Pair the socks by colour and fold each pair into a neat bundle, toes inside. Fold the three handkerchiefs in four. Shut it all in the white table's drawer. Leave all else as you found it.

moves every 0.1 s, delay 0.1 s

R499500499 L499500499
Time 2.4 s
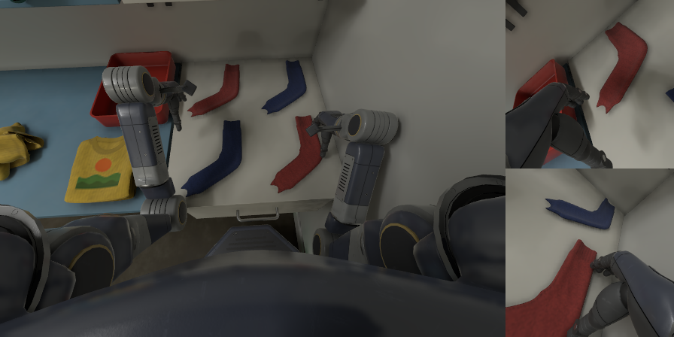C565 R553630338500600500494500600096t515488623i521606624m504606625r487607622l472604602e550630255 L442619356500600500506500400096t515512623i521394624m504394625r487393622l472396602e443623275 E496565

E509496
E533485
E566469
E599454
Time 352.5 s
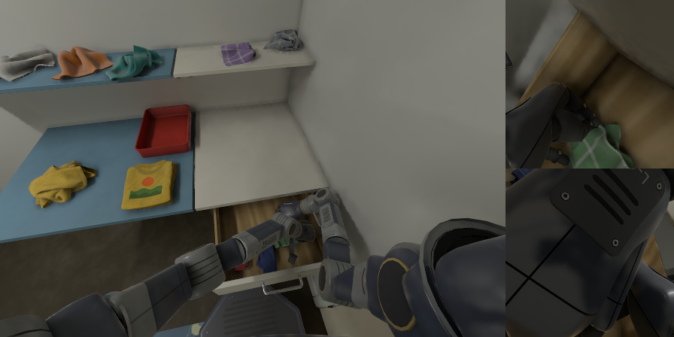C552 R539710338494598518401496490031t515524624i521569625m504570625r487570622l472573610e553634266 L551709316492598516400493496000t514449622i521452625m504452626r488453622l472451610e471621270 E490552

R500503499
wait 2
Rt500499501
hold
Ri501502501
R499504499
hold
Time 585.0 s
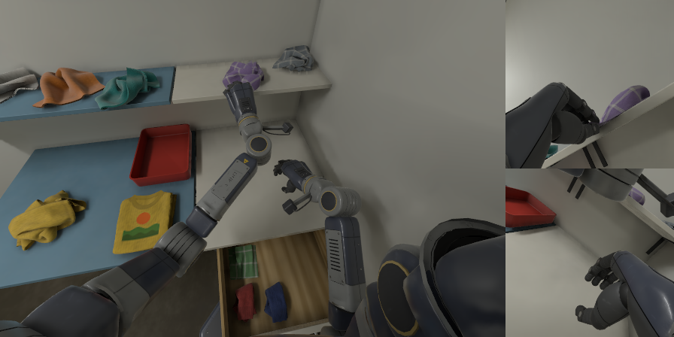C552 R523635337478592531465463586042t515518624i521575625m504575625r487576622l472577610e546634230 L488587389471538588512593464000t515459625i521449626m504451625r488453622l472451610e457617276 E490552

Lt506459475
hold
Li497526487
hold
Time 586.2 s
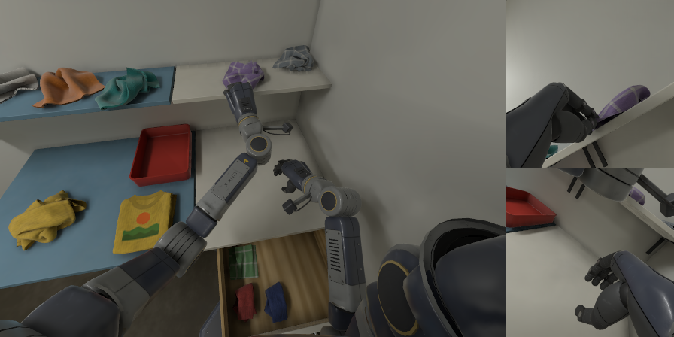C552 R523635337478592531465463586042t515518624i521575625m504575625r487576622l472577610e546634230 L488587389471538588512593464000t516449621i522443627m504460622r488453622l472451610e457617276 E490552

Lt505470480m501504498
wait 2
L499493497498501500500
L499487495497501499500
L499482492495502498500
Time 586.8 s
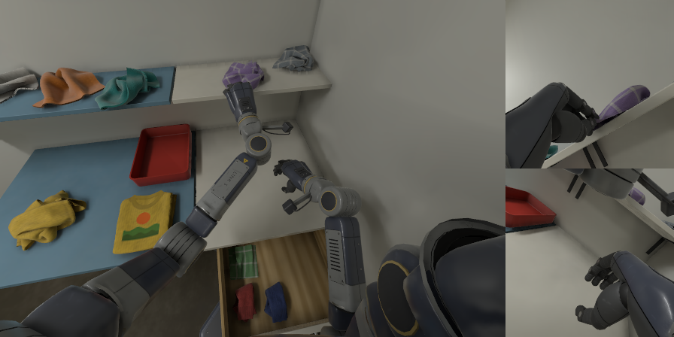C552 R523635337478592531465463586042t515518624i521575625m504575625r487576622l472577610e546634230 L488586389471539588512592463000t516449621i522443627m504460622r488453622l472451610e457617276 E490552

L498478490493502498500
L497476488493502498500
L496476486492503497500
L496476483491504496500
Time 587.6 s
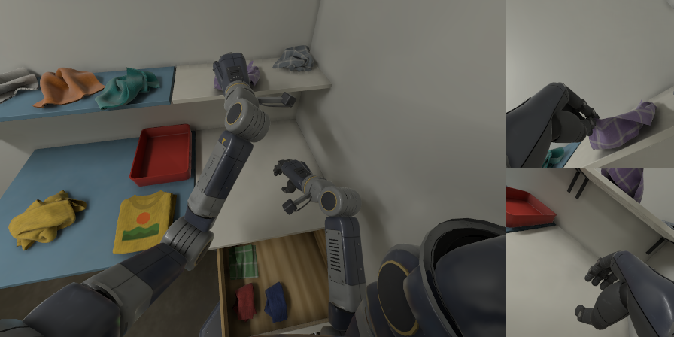C552 R523635337478592531465462586042t515518624i521575625m504575625r487576622l472577610e546634230 L487567378483560578515580442000t516449621i522443627m504460622r488453622l472451610e462613279 E490552

L494492479490504496500
L493497477491504496500
L493499476491504496500
L492501476491503496500
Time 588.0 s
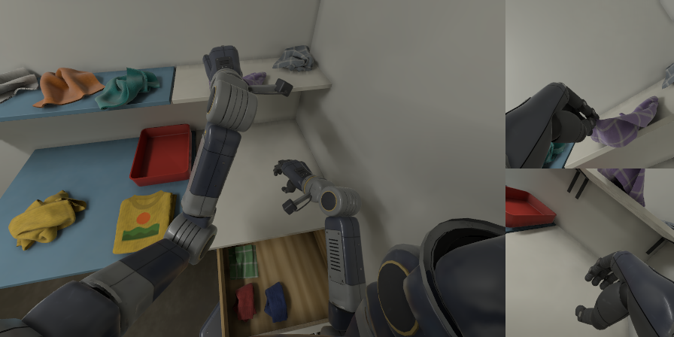C552 R523635337478592531465463586042t515518624i521575625m504575625r487576622l472577610e546634230 L485564369492571570516570430000t515449621i522443627m504460622r488453622l472451610e464611281 E490552

L492502476491503496500
L492503477490504496500
L491504479490504496500
L491507482491502496500
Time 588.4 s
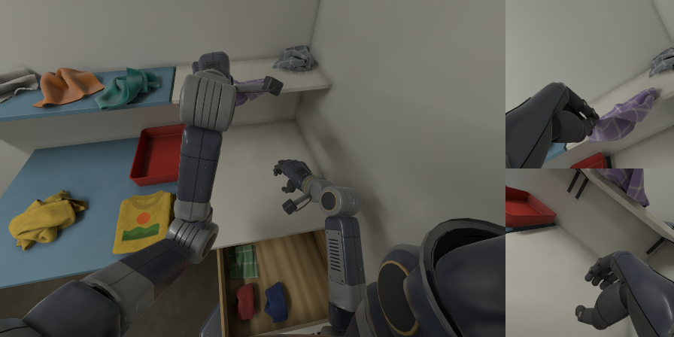C552 R523635337478592531465462586042t515518624i521575625m504575625r487576622l472577610e546634230 L482565358500581559515558420000t515448621i522443627m504460622r488453622l472451610e465610282 E490552

L490510484491502496500
L490515485490502495500
L490520487490501495500
L490523489491501496500
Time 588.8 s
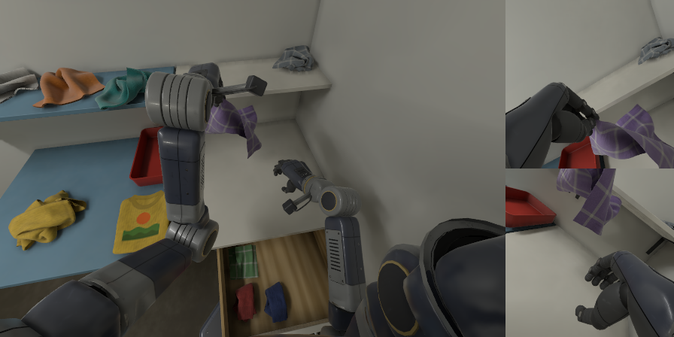C552 R523635337478592531465462586042t515518624i521575625m504575625r487576622l472577610e546634230 L479569352507587549516547413000t515448621i522443627m504460622r488453622l472451610e465610281 E490552

L490522491492501496500
L492520493494501497500
L494515495496501497500
L497508496497500498500
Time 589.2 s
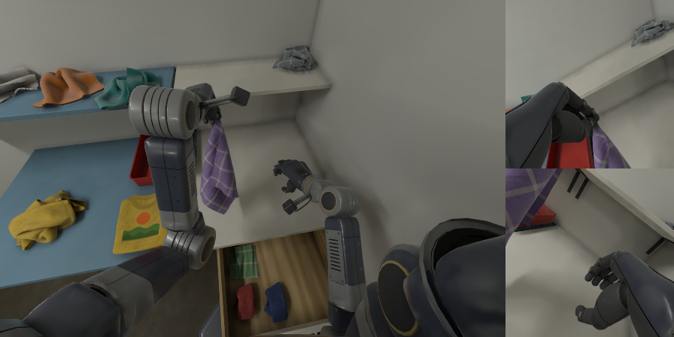C552 R523635337478592531465463586042t515518624i521575625m504575625r487576622l472577610e546634230 L475580347514592536517534407000t515448621i522443627m504460622r488453622l472451610e463614278 E490552

hold
L499500499
L499500499
hold
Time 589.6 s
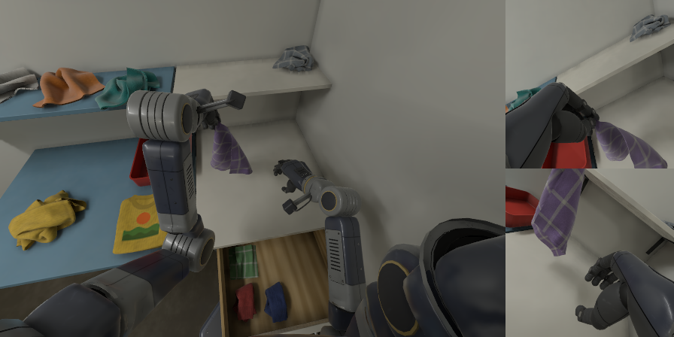C552 R523635337478592531465462586042t515518624i521575625m504575625r487576622l472577610e546634230 L475582346516593533517531406000t515448621i522443627m504460622r488453622l472451610e463615277 E490552

hold
hold
hold
hold
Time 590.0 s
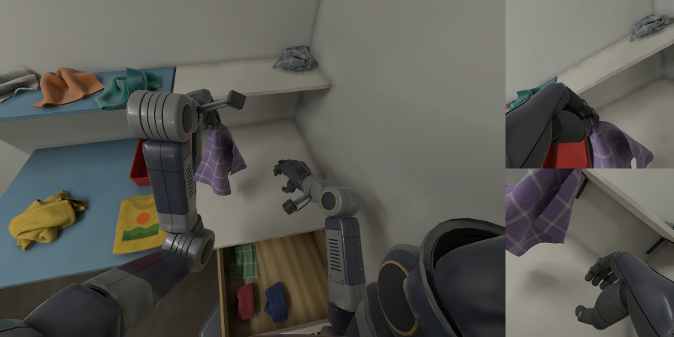C552 R523635337478592531465463586042t515518624i521575625m504575625r487576622l472577610e546634230 L475582346515593533517531406000t515448621i522443627m504460622r488453622l472451610e463615277 E490552

hold
hold
hold
hold
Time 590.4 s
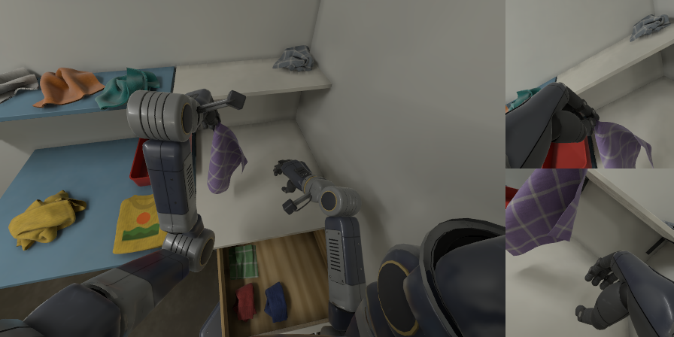C552 R523635337478592531465463586042t515518624i521575625m504575625r487576622l472577610e546634230 L475582346515593533517531406000t515448621i522443627m504460622r488453622l472451610e463615277 E490552

hold
hold
hold
hold
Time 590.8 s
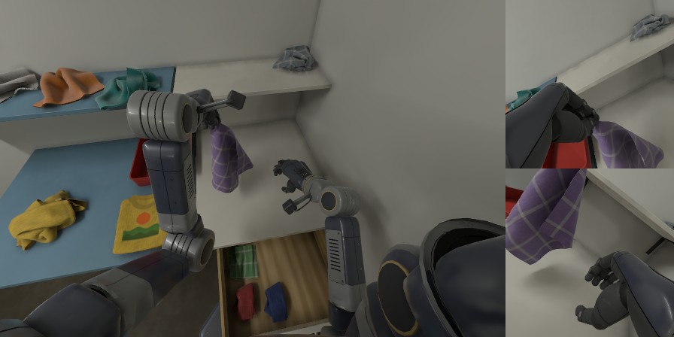C552 R523635337478592531465462586042t515518624i521575625m504575625r487576622l472577610e546634230 L475582346515593533517531406000t515448621i522443627m504460622r488453622l472451610e463615277 E490552

hold
hold
hold
hold
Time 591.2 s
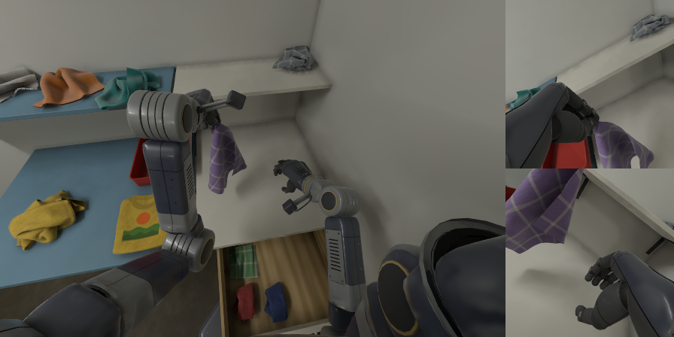C552 R523635337478592531465462586042t515518624i521575625m504575625r487576622l472577610e546634230 L475582346515593533517531406000t515448621i522443627m504460622r488453622l472451610e463615277 E490552

hold
hold
hold
hold
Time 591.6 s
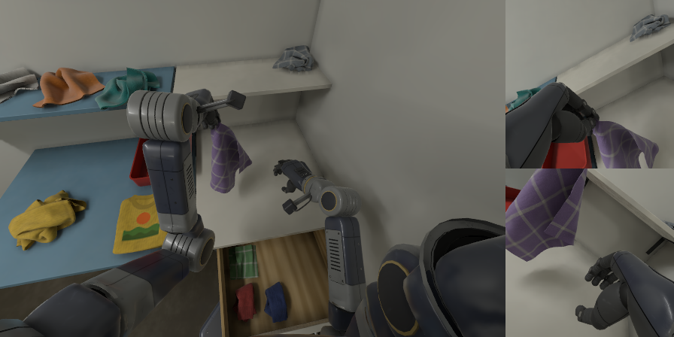C552 R523635337478592531465463586042t515518624i521575625m504575625r487576622l472577610e546634230 L475582346515593533517531406000t515448621i522443627m504460622r488453622l472451610e463615277 E490552

hold
hold
hold
hold
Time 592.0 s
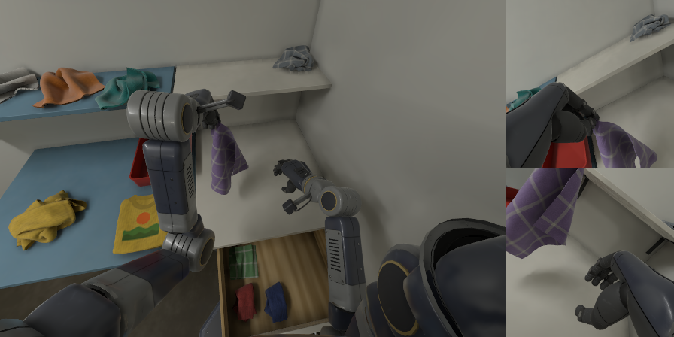C552 R523635337478592531465463586042t515518624i521575625m504575625r487576622l472577610e546634230 L475582346515593533517531406000t515448621i522443627m504460622r488453622l472451610e463615277 E490552

hold
hold
hold
hold
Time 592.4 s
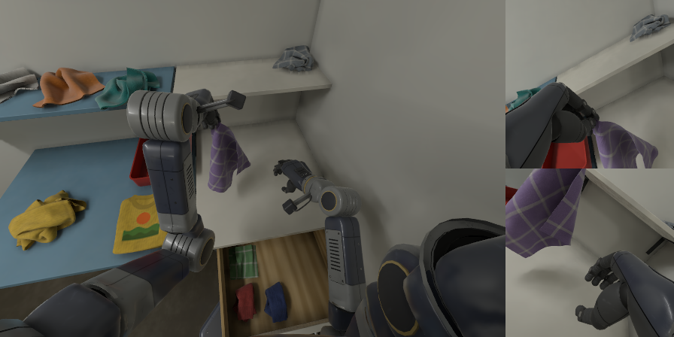C552 R523635337478592531465462586042t515518624i521575625m504575625r487576622l472577610e546634230 L475582346515593533517531406000t515448621i522443627m504460622r488453622l472451610e463615277 E490552

hold
hold
hold
hold
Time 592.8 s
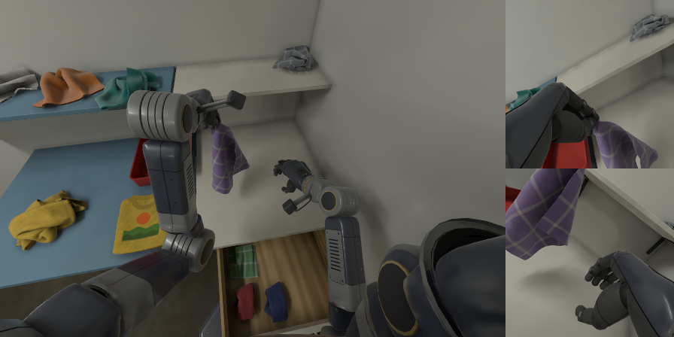C552 R523635337478592531465463586042t515518624i521575625m504575625r487576622l472577610e546634230 L475582346515593533517531406000t515448621i522443627m504460622r488453622l472451610e463615277 E490552

hold
hold
hold
hold
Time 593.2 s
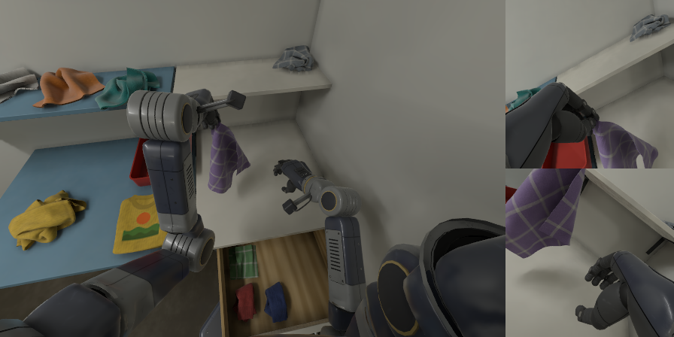C552 R523635337478592531465463586042t515518624i521575625m504575625r487576622l472577610e546634230 L475582346515593533517531406000t515448621i522443627m504460622r488453622l472451610e463615277 E490552

hold
hold
hold
hold
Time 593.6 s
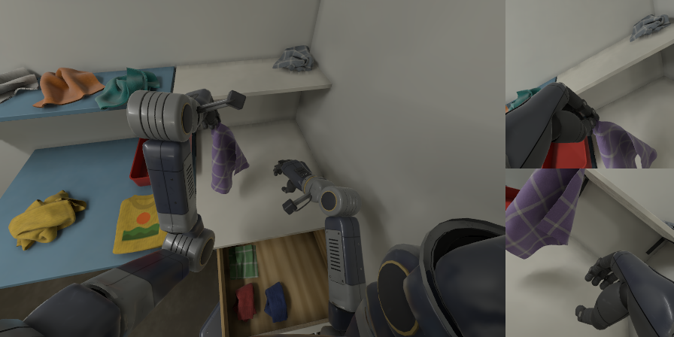C552 R523635337478592531465463586042t515518624i521575625m504575625r487576622l472577610e546634230 L475582346515593533517531406000t515448621i522443627m504460622r488453622l472451610e463615277 E490552

hold
hold
hold
hold
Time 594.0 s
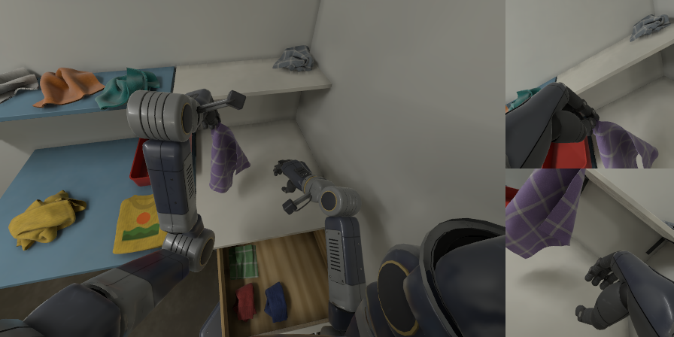C552 R523635337478592531465463586042t515518624i521575625m504575625r487576622l472577610e546634230 L475582346515593533517531406000t515448621i522443627m504460622r488453622l472451610e463615277 E490552

hold
hold
hold
hold
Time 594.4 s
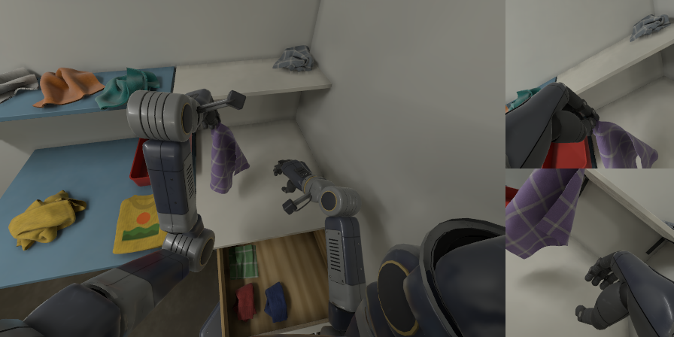C552 R523635337478592531465462586042t515518624i521575625m504575625r487576622l472577610e546634230 L475582346515593533517531406000t515448621i522443627m504460622r488453622l472451610e463615277 E490552

hold
hold
hold
hold
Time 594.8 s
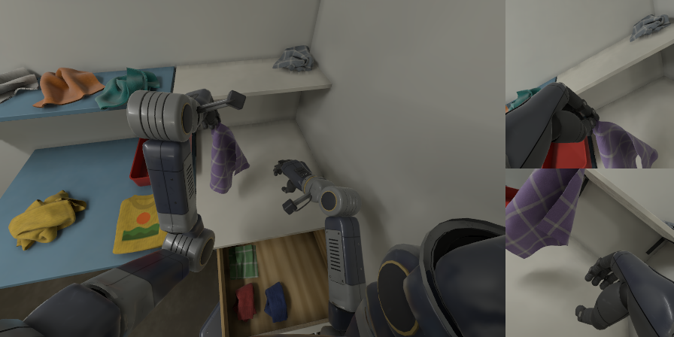C552 R523635337478592531465463586042t515518624i521575625m504575625r487576622l472577610e546634230 L475582346515593533517531406000t515448621i522443627m504460622r488453622l472451610e463615277 E490552

hold
hold
hold
R498499499500501502500 L499500499500499500500
R498499499501503505500 L500500499500498500500
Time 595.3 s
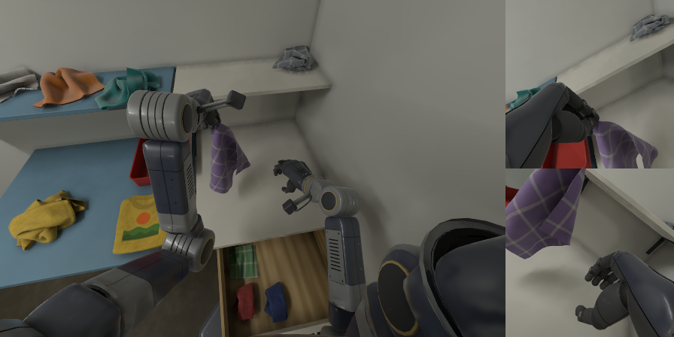C552 R523635337478592531465462586042t515518624i521575625m504575625r487576622l472577610e546634230 L475582346515593533517531406000t515448621i522443627m504460622r488453622l472451610e463615277 E490552

R497499500501504508500 L501500499500497500500
R496498500501505509500 L500499499500496500500
R496498500501506510500 L500499499500495500500
R496499500501506512500 L501500499500494500500
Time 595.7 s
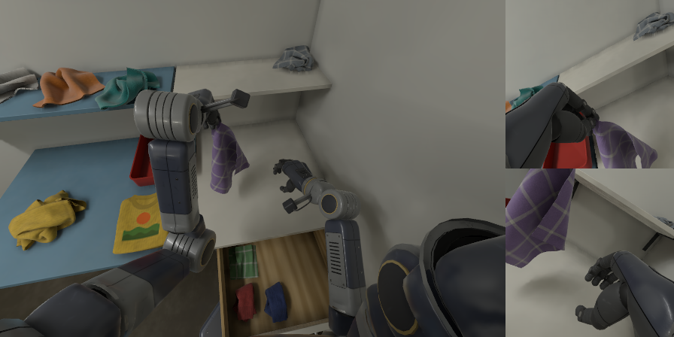C552 R522634337470589534474458587042t515518624i521575625m504575625r487576622l472577610e545633227 L475582347514593534522531407000t515448621i522443627m504460622r488453622l472451610e463615277 E490552

R495499500501506512500 L501500500501494500500
R496498501501506512500 L501499500501494500500
R495498500501506512500 L501500500500494500500
R495499500501507512500 L501500500500494500500
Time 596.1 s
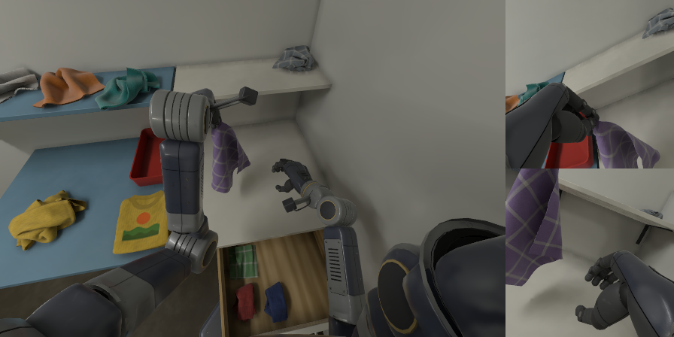C552 R519633338457582538490454588042t515518624i521575625m504575625r487576622l472577610e544631223 L476582347511593536530531410000t515448621i522443627m504460622r488453622l472451610e465614277 E490552

R495499500501507512500 L501500500500495500500
R495498500501506512500 L501500499500495500500
R495499500501506511500 L501500499500494500500
R495499500502506511500 L500499500500494500500
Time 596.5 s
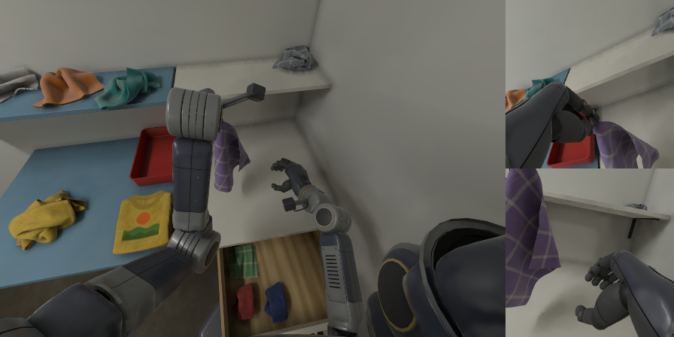C552 R517632339447573544508453588042t515518624i521575625m504575625r487576622l472577610e543629218 L476582348507593536537531413000t515448621i522443627m504460622r488453622l472451610e466614277 E490552

R495499500502506512500 L500500500500494500500
R495498500501506512500 L501500500500494500500
R495498500501506512500 L501500500500494500500
R495499500501507512500 L501499500500495500500
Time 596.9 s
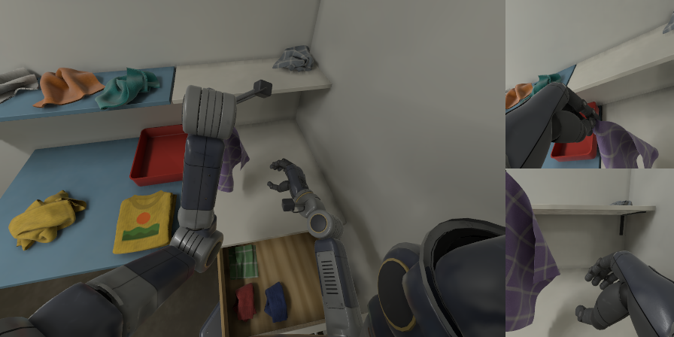C552 R516631340440563550523454586042t515518624i521575625m504575625r487576622l472577610e542628214 L477582348504593537544531416000t515448621i522443627m504460622r488453622l472451610e468613278 E490552

R494499500501507512500 L501499500500495500500
R494499500501506512500 L501500499500494500500
R494499500501506512500 L501500499500494500500
R495499500501506512500 L501500500500494500500
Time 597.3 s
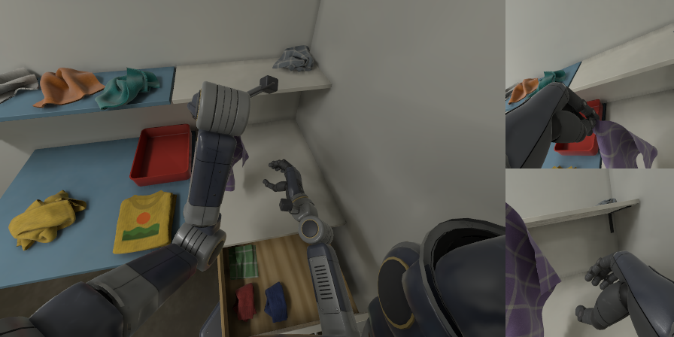C552 R513630341434549558542459581042t515518624i521575625m504575625r487576622l472577610e541626212 L478582349501593537552531421000t515448621i522443627m504460622r488453622l472451610e469611278 E490552

R495499500501506511500 L501500500501494500500
R494499500502506511500 L501500500501495500500
R494499500502506512500 L500499500500495500500
R493499500501506512500 L500499500500494500500
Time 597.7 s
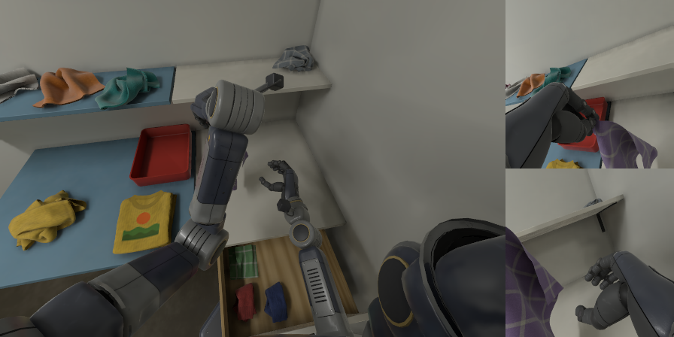C552 R511629341433536565556467576042t515518624i521575625m504575625r487576622l472577610e540626211 L479582350497593537559531426000t515448621i522443627m504460622r488453622l472451610e471610279 E490552

R494499501501507512500 L501500500500494500500
R494499500501507512500 L501500499500494500500e508495500
R494499500501506512500 L501500499500494499500
R494499500501506512500 L501500500500495499500e511495498
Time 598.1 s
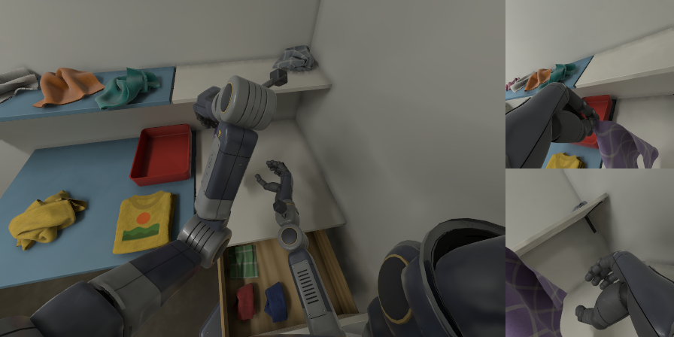C552 R509628342434523571567476570042t515518624i521575625m504575625r487576622l472577610e539625211 L479582350494593536565531430000t515448621i522443627m505460621r488453622l472451610e473609279 E490552

R494499500501506511500 L500500500500494500500
R494499500501506511500 L501500500500494501500e510495498
R494499500501506511500 L501499500500495500500
R495498500501505510500 L501499500500496500500e510495498
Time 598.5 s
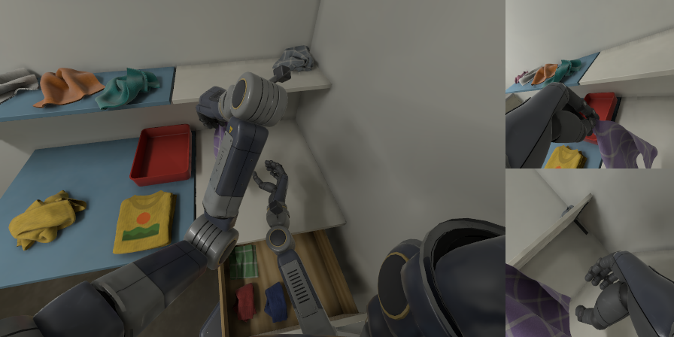C552 R506628343439509578578490562042t515518624i521575625m504575625r487576622l472577610e538626212 L480582351491593535571531437000t515448621i522443627m505460621r488453622l472451610e477607278 E490552

R496499500501504508500 L500500499500496500500e510496497
R496500499501503506500 L500500499501497500500e508497498
R497500499
hold
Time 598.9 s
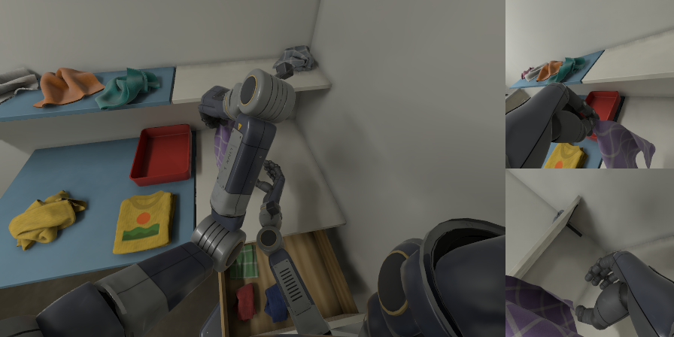C552 R505627344443501582582499557042t515518624i521575625m504575625r487576622l472577610e537627214 L480582351489593535575531441000t515448621i522443627m505461621r488453622l472451610e481606277 E490552

hold
hold
hold
hold
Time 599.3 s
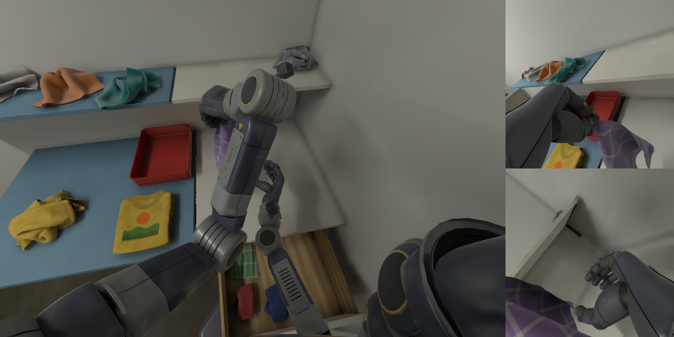C552 R505627344444500583583500556042t515518624i521575625m504575625r487576622l472577610e537627214 L480582351489593535575531442000t515448621i522443627m505461621r488453622l472451610e481606277 E490552

R500499498
hold
hold
R499500499
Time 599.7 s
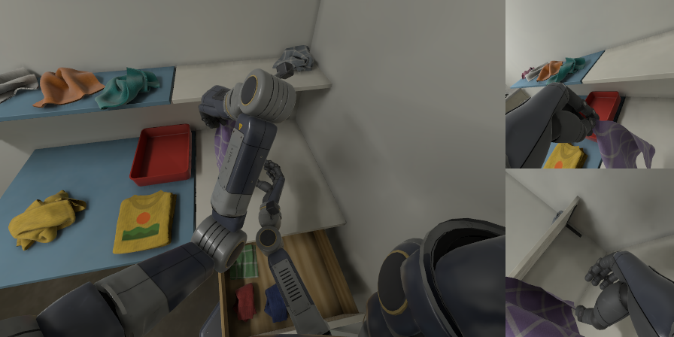C552 R505626344444500583583500556042t515518624i521575625m504575625r487576622l472577610e537627214 L480582351489593535575531442000t515448621i522443627m505461621r488453622l472451610e481606277 E490552

hold
hold
hold
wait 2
R497500501t500503500i500499500m500499500r500497500l500497500
